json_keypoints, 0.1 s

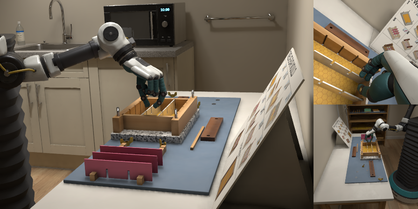R 529 -283 106, 2 -4 -100, 83 -56 4, 13, tips 15 33 124, 24 61 126, 6 61 125, -10 40 66, -22 39 60. Base. Camera 267 -1405 387, 23 94 -24, 97 -25 -4
{"arm": {"points": [526.4, -278.4, 225.6, 515.3, -273.6, 105.0, 542.8, -292.0, 106.3], "thumb": [15.4, 32.5, 124.3], "index": [23.5, 60.8, 125.6], "middle": [6.3, 60.6, 125.1], "ring": [-9.9, 40.2, 65.9], "little": [-21.6, 39.3, 59.5]}, "base": [0.0, 0.0, 0.000]}

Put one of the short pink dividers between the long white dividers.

{"arm": {"points": [525.8, -276.0, 226.7, 514.7, -271.3, 106.1, 542.5, -289.9, 107.5], "thumb": [15.6, 31.9, 124.4], "index": [23.6, 61.2, 125.6], "middle": [6.3, 60.6, 125.0], "ring": [-10.0, 40.5, 65.3], "little": [-20.9, 39.3, 58.9]}, "base": [-5.3, -20.9, 0.000]}
